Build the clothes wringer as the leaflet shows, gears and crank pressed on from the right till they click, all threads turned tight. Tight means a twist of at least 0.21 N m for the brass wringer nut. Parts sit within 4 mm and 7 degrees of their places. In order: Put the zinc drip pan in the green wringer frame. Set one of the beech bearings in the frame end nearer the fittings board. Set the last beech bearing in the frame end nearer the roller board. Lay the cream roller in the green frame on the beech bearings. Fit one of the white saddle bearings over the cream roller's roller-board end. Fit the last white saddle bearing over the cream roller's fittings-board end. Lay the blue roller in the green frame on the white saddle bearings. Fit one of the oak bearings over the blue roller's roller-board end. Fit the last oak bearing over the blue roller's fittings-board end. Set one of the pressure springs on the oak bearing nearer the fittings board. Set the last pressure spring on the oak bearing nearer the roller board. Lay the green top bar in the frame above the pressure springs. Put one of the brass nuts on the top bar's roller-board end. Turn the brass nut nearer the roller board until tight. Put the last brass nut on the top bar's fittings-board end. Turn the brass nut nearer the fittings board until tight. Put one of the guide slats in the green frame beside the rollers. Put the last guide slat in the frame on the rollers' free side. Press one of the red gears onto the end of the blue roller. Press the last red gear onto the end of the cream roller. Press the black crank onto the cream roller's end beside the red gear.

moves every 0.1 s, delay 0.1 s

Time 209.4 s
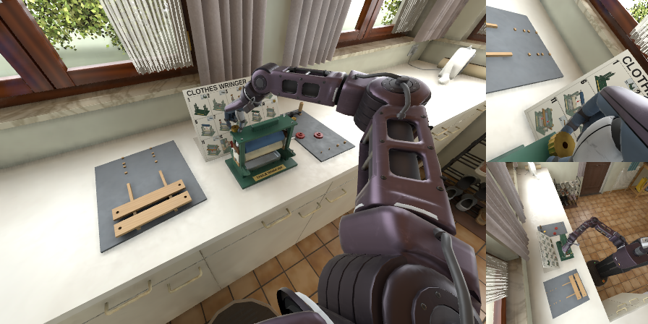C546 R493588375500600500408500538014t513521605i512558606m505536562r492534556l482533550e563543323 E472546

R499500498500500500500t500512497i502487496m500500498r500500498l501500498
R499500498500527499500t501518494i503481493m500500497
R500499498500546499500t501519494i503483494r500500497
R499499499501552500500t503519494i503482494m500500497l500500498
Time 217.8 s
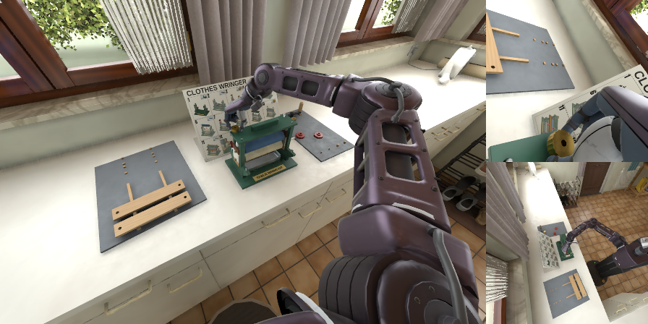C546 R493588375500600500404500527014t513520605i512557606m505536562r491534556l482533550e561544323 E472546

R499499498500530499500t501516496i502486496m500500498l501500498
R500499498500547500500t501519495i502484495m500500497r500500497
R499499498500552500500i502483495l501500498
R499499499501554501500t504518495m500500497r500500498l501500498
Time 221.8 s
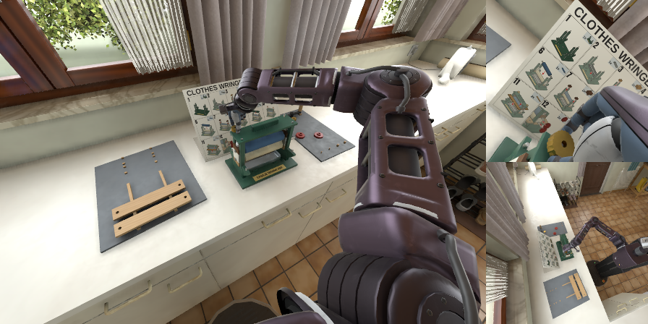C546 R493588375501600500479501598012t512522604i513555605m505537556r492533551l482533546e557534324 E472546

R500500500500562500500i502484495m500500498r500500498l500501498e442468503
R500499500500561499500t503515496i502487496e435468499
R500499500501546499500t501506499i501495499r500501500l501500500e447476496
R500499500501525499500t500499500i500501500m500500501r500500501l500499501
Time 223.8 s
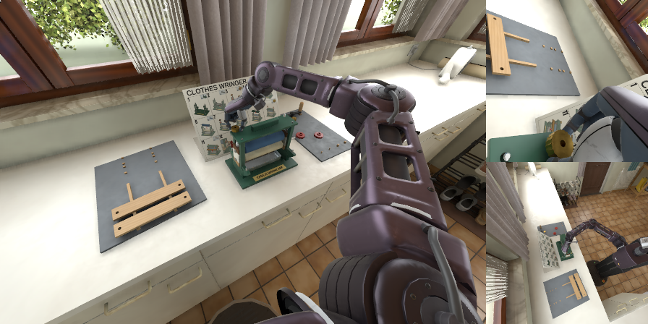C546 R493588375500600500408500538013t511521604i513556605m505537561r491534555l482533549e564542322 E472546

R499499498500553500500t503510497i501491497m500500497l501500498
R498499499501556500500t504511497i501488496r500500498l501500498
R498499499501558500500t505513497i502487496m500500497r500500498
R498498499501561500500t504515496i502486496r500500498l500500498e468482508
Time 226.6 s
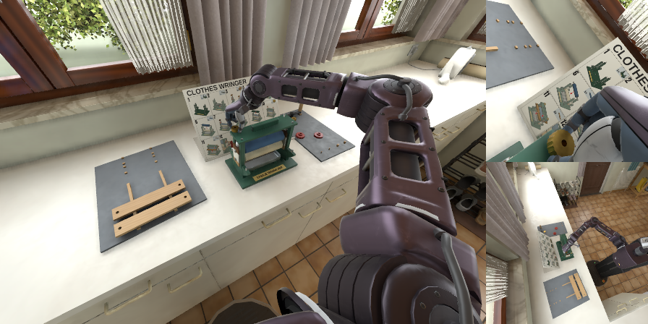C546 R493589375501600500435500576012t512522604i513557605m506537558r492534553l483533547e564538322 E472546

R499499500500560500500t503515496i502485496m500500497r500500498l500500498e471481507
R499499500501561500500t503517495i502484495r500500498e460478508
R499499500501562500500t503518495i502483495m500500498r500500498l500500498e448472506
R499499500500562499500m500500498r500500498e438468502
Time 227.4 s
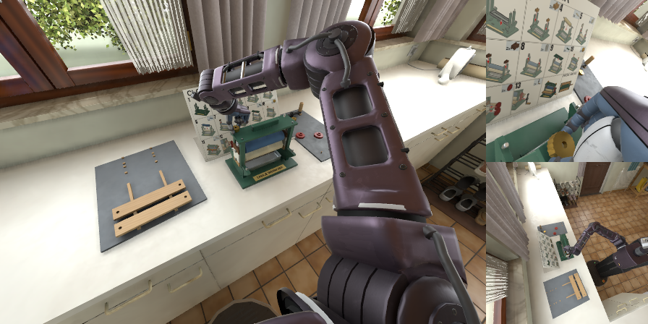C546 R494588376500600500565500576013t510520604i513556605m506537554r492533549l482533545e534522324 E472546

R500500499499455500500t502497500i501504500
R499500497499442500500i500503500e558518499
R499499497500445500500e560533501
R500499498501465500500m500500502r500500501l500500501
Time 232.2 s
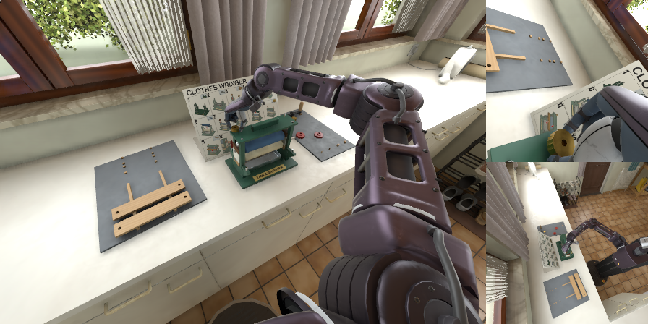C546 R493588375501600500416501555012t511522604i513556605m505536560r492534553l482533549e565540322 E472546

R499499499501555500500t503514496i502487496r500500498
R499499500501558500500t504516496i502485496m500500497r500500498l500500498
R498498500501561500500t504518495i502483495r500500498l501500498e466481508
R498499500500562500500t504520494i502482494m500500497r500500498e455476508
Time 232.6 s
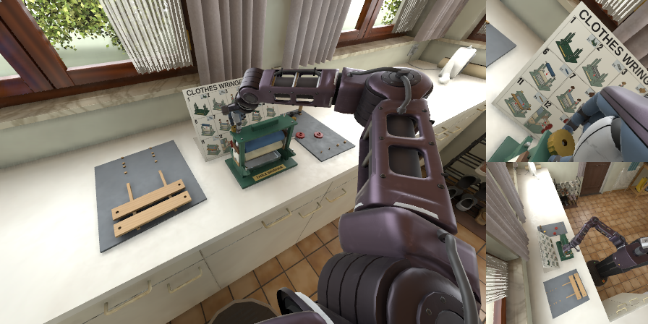C546 R493588375501600499475501597011t511522604i513556605m505536557r492534551l482533546e557534324 E472546

R499499500500562500500t504521493r500500498l500501498e444467504
R499499500500561500500t504520493i502484494l500500499e436467500
R500498501501550499500t502510498i501492498e443473496
R500498501501531499500t501500500i501500500m500500501r500500501l500500501
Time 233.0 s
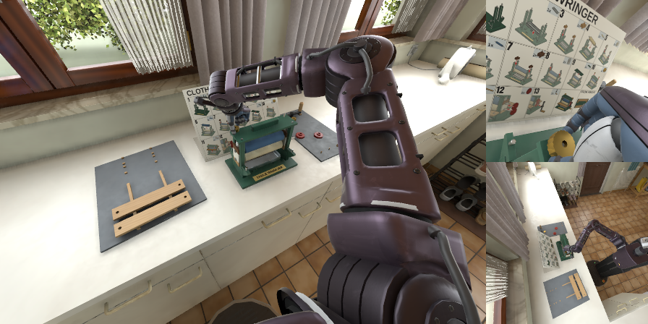C546 R493589376500600499553501585011t510522604i513555605m505536554r492534549l482534545e536523324 E472546

R500498500500502500500t501498500i500503500e494493497
R501499499500475500500t501496500i500505500e520494496
R500500498500456500500t501497500l501500500
R499500497500449500500e551515499
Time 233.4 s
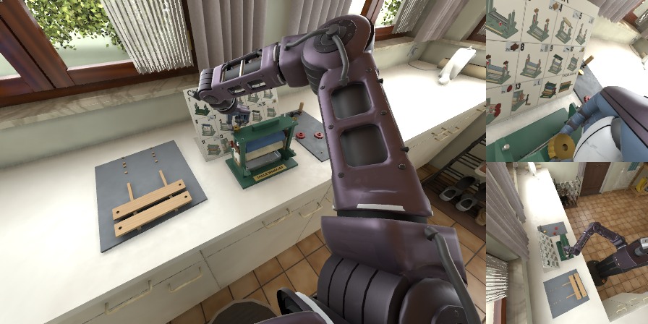C546 R494588376500600500548500588018t511517605i513559605m505536555r492534550l482534545e540521323 E472546

R498499497499448500500e556531501
R499499498500448500500t500499500m500500502r500500501l500500501
R500499499500449500500t501500500i500501500m500500504r500500502l500500502
R499499498500448500500m500500505l500500502
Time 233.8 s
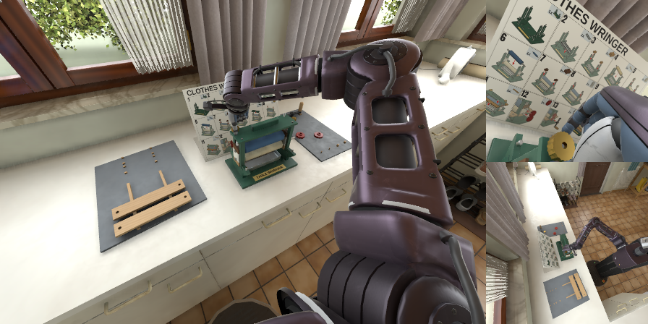C546 R493588376500600500481500598020t511516605i513560605m505536557r492534550l482534546e558530322 E472546

R499499498500449500500i500501500m500500504r500500502l500500502
R500500498500450501500t501500500m500500502r500500502
R500499499501460501500m500500502l500500501
R500499499501477501500r500500502l500500501
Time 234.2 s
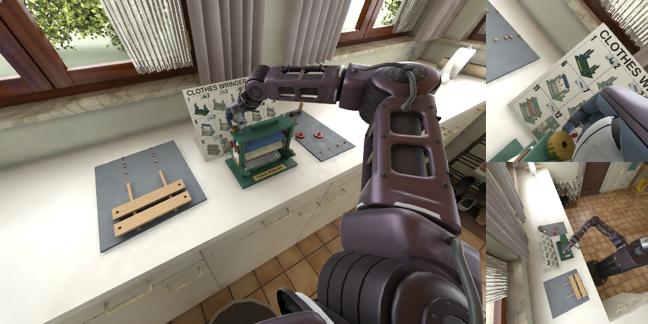C546 R493588375500600499424501565020t512516605i513562605m505536561r492534553l482534548e564537321 E472546

hold
Rr500500502l500500501
Rl500499501
hold
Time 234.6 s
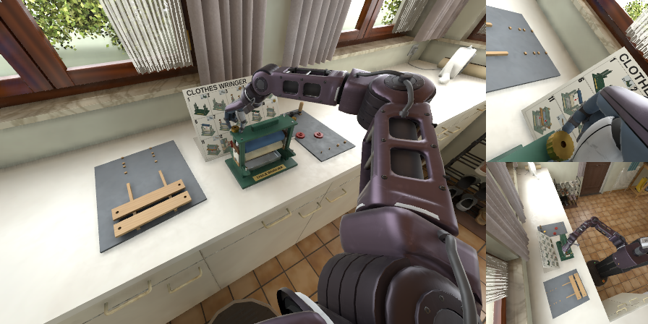C546 R493588375500600500417500555020t512516605i513562605m505536562r492534555l482534549e564538322 E472546

hold
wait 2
R498499498t500512500i500490501
hold
Rt500504499i500496499
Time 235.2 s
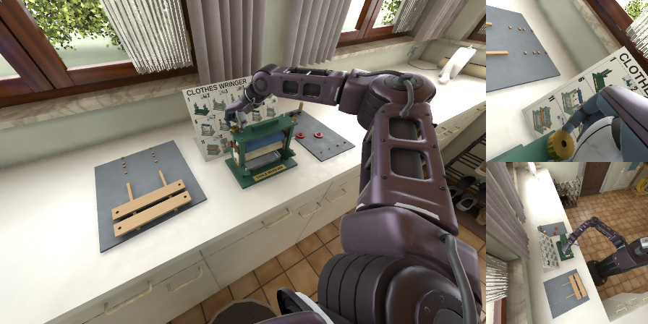C546 R493588375500600500417500555014t512521605i513558606m505536562r492534556l482533550e564538322 E472546

R499500499t502512496i502490496m500501499r500500498l501500499
Rt503523491i504479491m500500497l501500498
Rt504530488i505473488r500500497
R499499499500503500500t503529488m500500497l501500498
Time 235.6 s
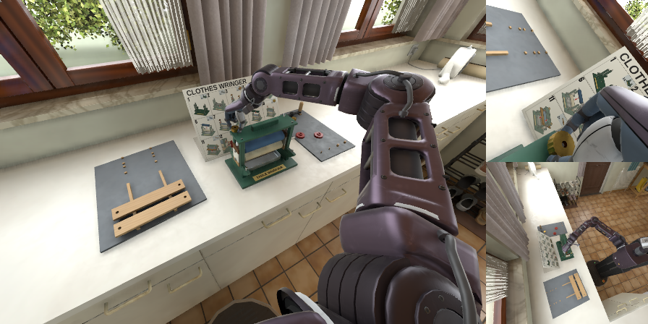C546 R493588375500600500417500555011t513522604i514555605m505537561r492534554l482533549e564538322 E472546

R499499499500510500500t503530488i504473488m500500497r500500498l500500498
R499498499500515500500t503530487r500500498l500500498e499489498
R499498499500517500500m500500497r500500498l500500498
R499499499500517500500
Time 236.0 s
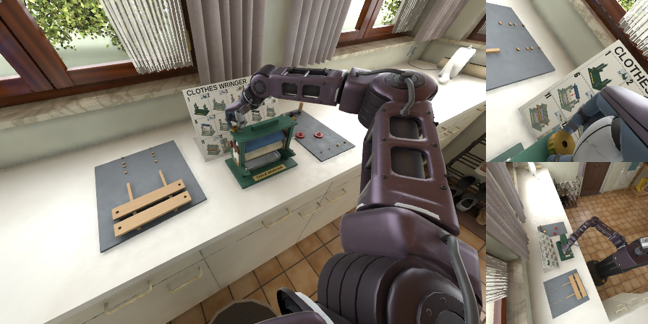C546 R493588375500600500425500566010t511523604i514555605m505536557r492533551l482533546e564535321 E472546

R499499500501517500500m500500497r500500498l500501498
R499499500501517500500
R499499500500517500500e498500501
R499499500500517500500t507530487m500501499r499501498l500501499
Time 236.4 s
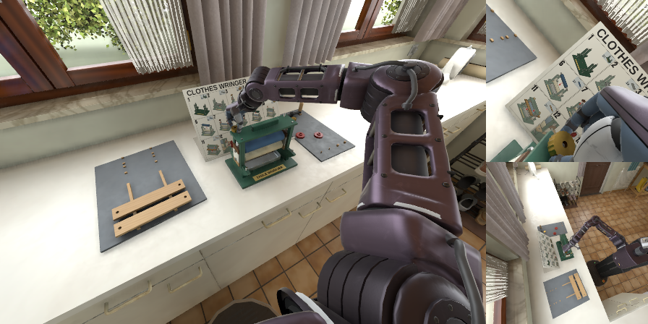C546 R493588375500600500442500581010t510523604i514555605m505536554r492533549l482534544e563533321 E472546

R499499500500517500500
R499499500500517500500
R499499500500518500500
R499499500500518499500
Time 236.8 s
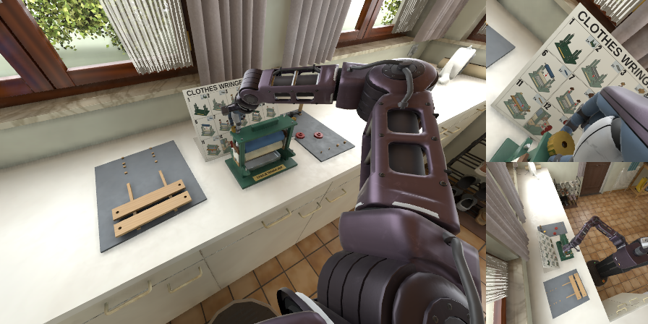C546 R493589376500600500462500592011t511523604i514555605m505537553r491534548l482535543e560533322 E472546

R499499500500517499500r500501499l500501499
R499499500500517500500
R499499500500517500500
R499499500500517500500t508531487i503475489r500501500
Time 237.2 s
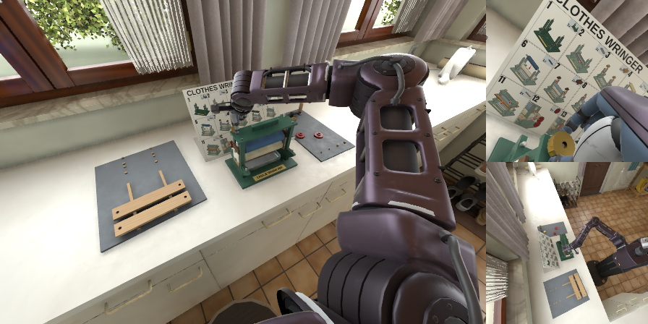C546 R493589376500600500484500599011t510523604i514554605m505537553r491535547l482535542e557532323 E472546

R499499500500518500500
R499499500500518500500e486493502
R499499500500517500500t511531486i502475488r500501500
R499499500500517499500
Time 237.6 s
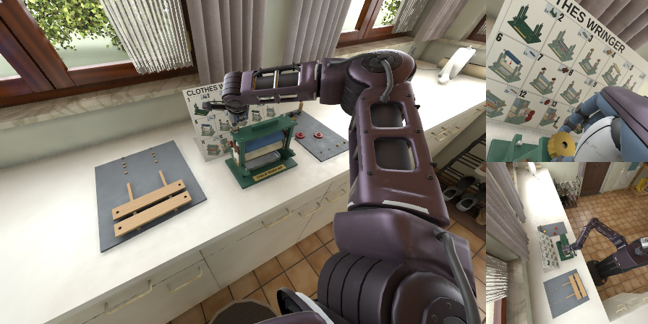C546 R493589376500600500507500600010t508523604i516554605m505537553r492536547l482536542e551530324 E472546

R500499500500517499500e485495502
R500499500500518500500t513531486i503475489
R500499499500518500500e481490500
R500499499500518500500e479486498
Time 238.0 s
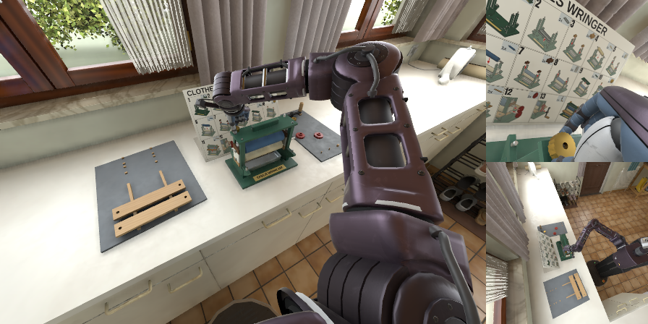C546 R493589376500600500530500596011t508522604i514554605m505537553r492536547l482536542e546528325 E472546

R500499499500518499500t514532486i503476489e478485497
R500499500500518500500e478488498
R500499500499518500500e478489497
R500499500499515500500
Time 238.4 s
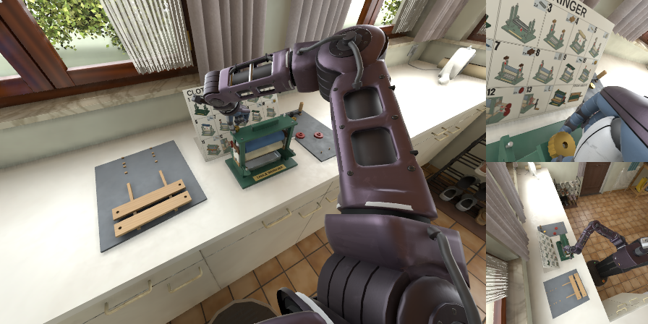C546 R493589376500600501551500586011t508523604i515554605m505537553r492536547l482536542e537523324 E472546

R500499500500511499500t515532486i502475489e485494498
R500499500500508500500
R500499499500507500500t516532485
R500499500500507500500
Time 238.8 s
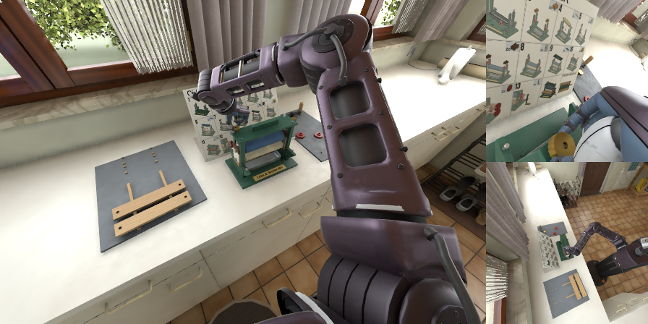C546 R493589376500600500562500579011t512522604i514554605m505537553r492536547l482536542e533521324 E472546

R499499500500506500500i504476489
R498499500500505500500t507532486
R499499500
hold
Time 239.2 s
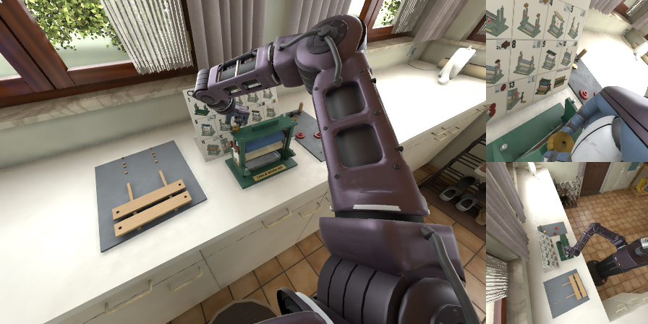C546 R493588376500600501567500574011t517523604i513555605m505537553r492536547l482536542e532521324 E472546

hold
R499499500500507500500e490497498
R499499500500511500500t505531486e484495497
R499499500500510500500
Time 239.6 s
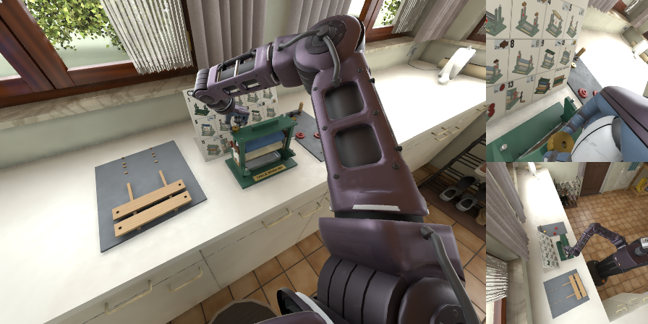C546 R493588376500600501571500571011t517522604i513554605m505537553r492536547l482536542e529520323 E472546

hold
R500499500
Rt506531486
hold
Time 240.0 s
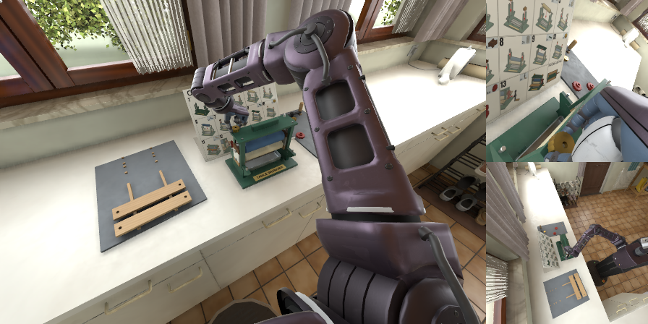C546 R493588376500600501575500566011t515523604i513555605m505537553r492536547l482536542e528520323 E472546

R499500499500500500500
Rt505531486i505475489
hold
hold
R499500499500500500500
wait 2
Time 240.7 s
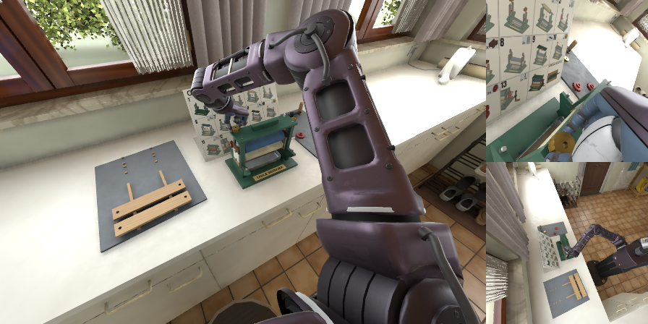C546 R493588376500600501574499567011t515523604i513555605m505537553r492536547l482536542e528520323 E472546

hold
Rt503522492i503481493
Rt501507499i501494499
Rt500499500i500501500
Rt501497500i500503500
Rt501494500i500505500
